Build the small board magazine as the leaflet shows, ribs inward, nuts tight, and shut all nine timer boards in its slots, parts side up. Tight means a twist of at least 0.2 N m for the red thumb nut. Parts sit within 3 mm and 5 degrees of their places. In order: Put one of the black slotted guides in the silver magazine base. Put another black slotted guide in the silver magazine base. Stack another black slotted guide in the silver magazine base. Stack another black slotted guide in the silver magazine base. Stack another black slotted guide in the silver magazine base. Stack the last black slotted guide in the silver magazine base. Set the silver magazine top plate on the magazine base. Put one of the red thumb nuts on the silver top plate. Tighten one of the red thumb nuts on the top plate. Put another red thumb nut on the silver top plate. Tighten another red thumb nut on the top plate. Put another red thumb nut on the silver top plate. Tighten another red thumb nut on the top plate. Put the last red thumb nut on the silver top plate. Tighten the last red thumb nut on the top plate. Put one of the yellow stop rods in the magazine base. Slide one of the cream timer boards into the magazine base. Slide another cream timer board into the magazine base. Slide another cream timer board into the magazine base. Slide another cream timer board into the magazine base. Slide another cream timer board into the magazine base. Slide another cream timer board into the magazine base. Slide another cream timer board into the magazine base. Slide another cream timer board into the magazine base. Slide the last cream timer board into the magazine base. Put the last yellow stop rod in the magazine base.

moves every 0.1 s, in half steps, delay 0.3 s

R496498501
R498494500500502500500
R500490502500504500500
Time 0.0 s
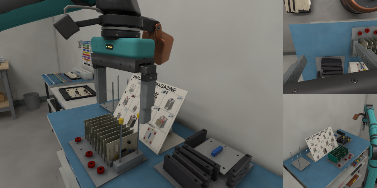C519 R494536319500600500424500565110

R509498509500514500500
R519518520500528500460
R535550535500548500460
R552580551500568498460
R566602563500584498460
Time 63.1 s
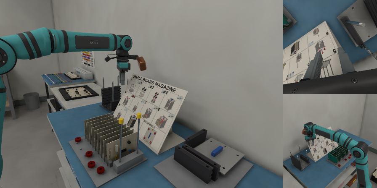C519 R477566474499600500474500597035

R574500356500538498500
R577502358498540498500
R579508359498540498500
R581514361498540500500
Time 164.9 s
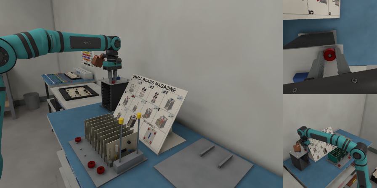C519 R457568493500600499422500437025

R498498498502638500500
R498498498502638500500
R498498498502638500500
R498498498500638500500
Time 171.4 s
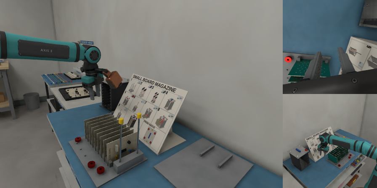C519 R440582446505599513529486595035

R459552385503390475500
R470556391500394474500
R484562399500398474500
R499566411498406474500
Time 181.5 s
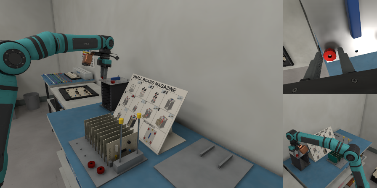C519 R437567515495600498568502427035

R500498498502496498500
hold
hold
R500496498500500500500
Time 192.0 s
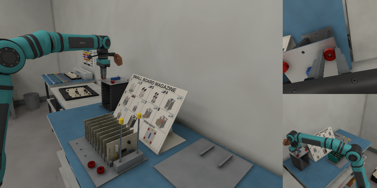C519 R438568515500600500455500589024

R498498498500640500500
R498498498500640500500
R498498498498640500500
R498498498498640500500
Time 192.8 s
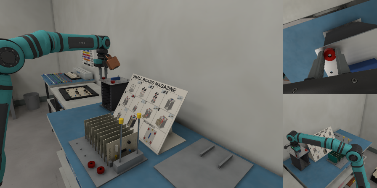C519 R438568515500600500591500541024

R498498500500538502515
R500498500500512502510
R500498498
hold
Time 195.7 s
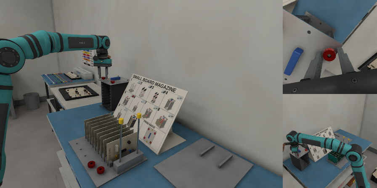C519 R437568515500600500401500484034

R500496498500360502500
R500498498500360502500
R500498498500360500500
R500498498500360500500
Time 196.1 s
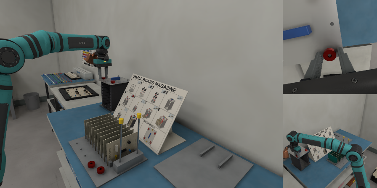C519 R437568515501600500444500417034

R500496498500360500500
R500498498498360500500
R500498498498380498500
R499498496500424498500
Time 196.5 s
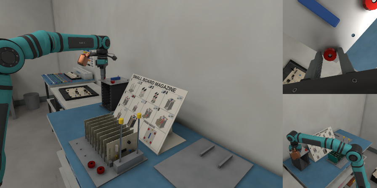C519 R437568515500600501521501402034

R499496496500464500479
hold
hold
hold
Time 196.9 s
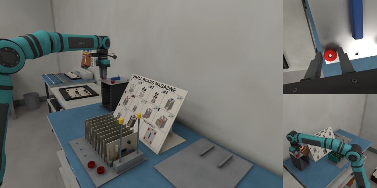C519 R437568515500600500574500432034

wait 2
R500498498500546500500
R500498498500590500500
R500498498500624500500
R500498498500636500500
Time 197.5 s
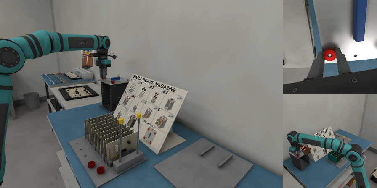C519 R437568515500600500575500434026

R500498498500638500500
R500498498500640500500
R500498498500640500500
R500498498500640500500
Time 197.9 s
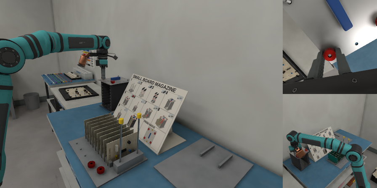C519 R437568515500600500516500401026

R500498498500640500500
R500498498500640500500
R500498498500640500500
R500498498500640500500
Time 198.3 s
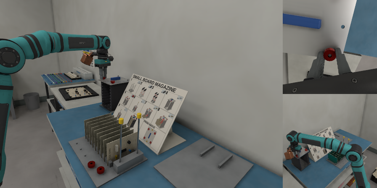C519 R437568515500600500440500420026

R499498496500640498500
R499498496500640498500
R499498496500640500500
R499498496500640500500
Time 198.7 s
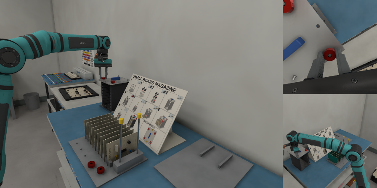C519 R437568515500600500401500489026

R499498496500640500500
R497498496500640500500
R498498498500640500500
R498498498500640500500
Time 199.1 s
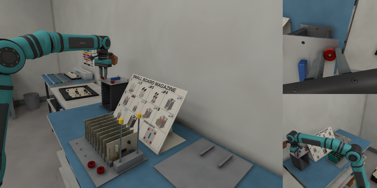C519 R438568515500600500423500564025

R498498498498640500500
R498498498498640500500
R498498498500640500500
R498498498500640500500
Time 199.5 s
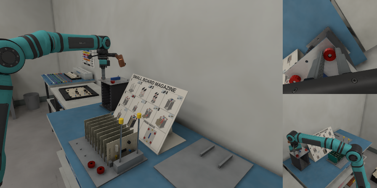C519 R438568515500600500494500600025

R498498498500640500500
R498498498500640500500
R498498498500640502500
R498498498500640502500
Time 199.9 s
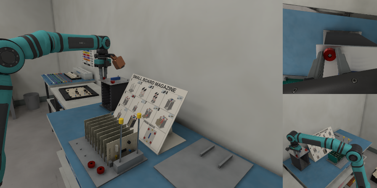C519 R438568515500600500568500573025

R498498498500620502500
R498498498500578502500
R498498498500536502515
R498498498500512502508
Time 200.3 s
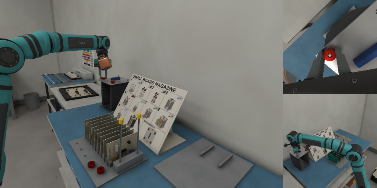C519 R438568515501600500600499502025

hold
hold
hold
hold
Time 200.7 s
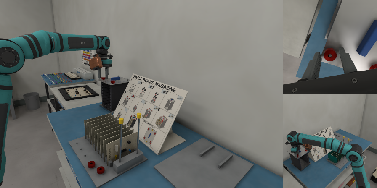C519 R437568515500600500597500477033

R502496498500454500500
R502496498500410500500
R500498498500376500500
R500498498500364500500
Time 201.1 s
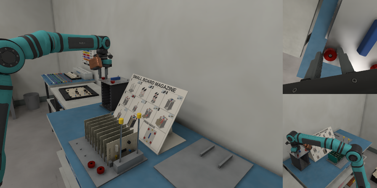C519 R437568515500600500598500482033

R500498498502360500500
R500496498502360500500
R499496496502360498500
R499496496502360498500
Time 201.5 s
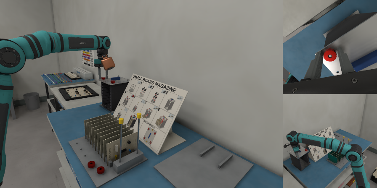C519 R437568515499600500584501554033

R499498496502360498500
R500498498500360500500
R500498498500360500500
R500498498500360500500
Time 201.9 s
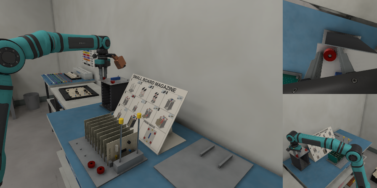C519 R437568515500600500519500598033

R500496498502360500500
R500496498502360500500
R500496498500360500500
R499498496500360500500
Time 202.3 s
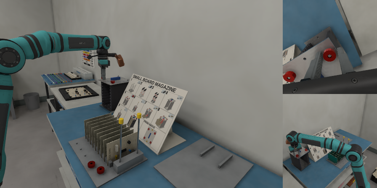C519 R437568515500600499442501582033

R499498496500360502500
R499498496500360502500
R500498498500360502500
R500498498500366500500
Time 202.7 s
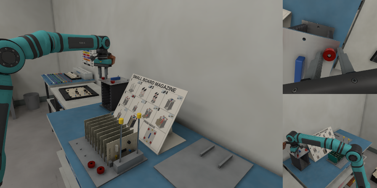C519 R437568515501600500401501514033

R500498498500404500500
R500496498500448500479
hold
hold
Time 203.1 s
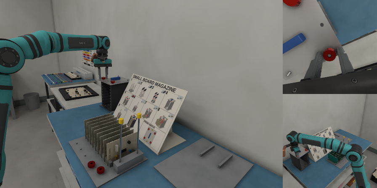C519 R437568515501600500418500443033

hold
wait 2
R499498496500544502500
R499498496500588502500
R499498496500622502500
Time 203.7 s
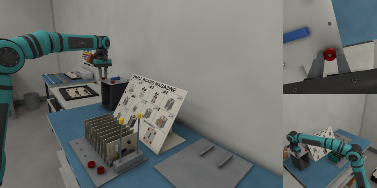C519 R437568515501600500423501437026

R499498496500634500500
R499498496500638500500
R499498496500640500500
R499496496500640500500
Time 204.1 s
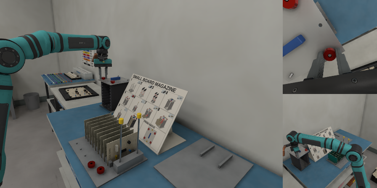C519 R437568515500600500402500479026

R499496496500640500500
R497496496500640500500
R497496496500640500500
R498496498500640500500
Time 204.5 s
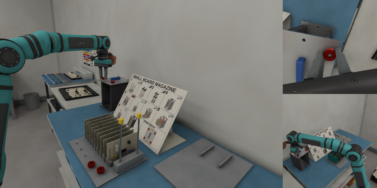C519 R438568515500600500417500556026

R500496498500640500500
R500498498500638500500
R500498498500638500500
R500498498500632500500
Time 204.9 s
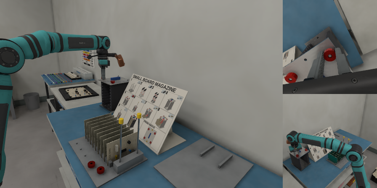C519 R437568515500600500483500598024

R500498498498616500500
R500498498498598500500
R500496498498586500500
R499496496500572500500
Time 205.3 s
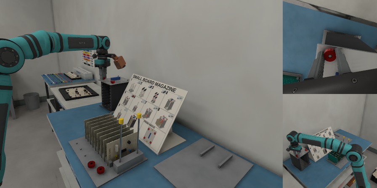C519 R437568515500600501556499583027

R499496496500548500500
hold
hold
hold
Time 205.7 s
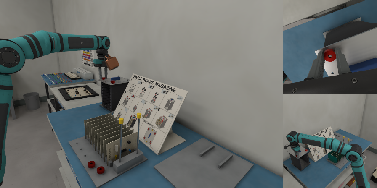C519 R437568515500600500588500548025

hold
R500498498500502500515
R500498498500502500511
hold
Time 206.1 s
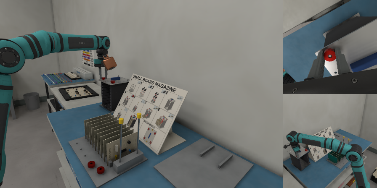C519 R437568515500600500590500543024

hold
hold
R499496496
hold
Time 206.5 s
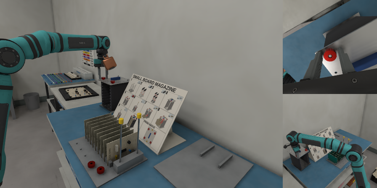C519 R437568515500600500591500542035

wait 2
R500484498
R500472498
R501462494502498500500
R502464484502494502500
R507478461502482502500
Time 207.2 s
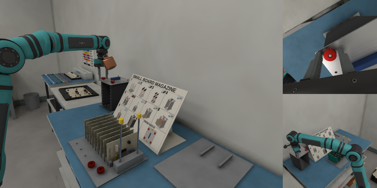C519 R437567515500600500591500542035

R511496434504468501500
R518512400506450499500
R520518372510438499500
R523522353510428499500
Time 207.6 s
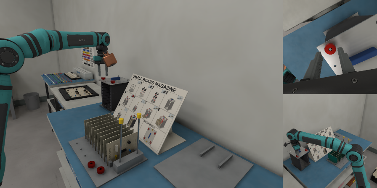C519 R438563512500600501588500548035

R525524347512426496500
R524526345512424496500
R524526345511424494500
R524526343511422492500
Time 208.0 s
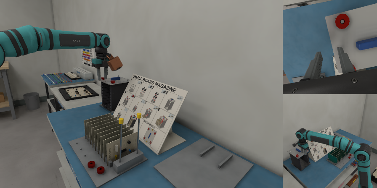C519 R441566491499600505566497575035

R524526343511422490500
R524528343511422490500
R524528345510424488500
R524528345512424488500
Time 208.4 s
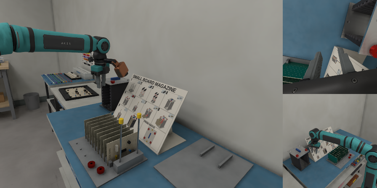C519 R446571466497599512527489596035

R524526345512424486500
R524526345512424486500
R524526345512424484500
R524526345512424484500
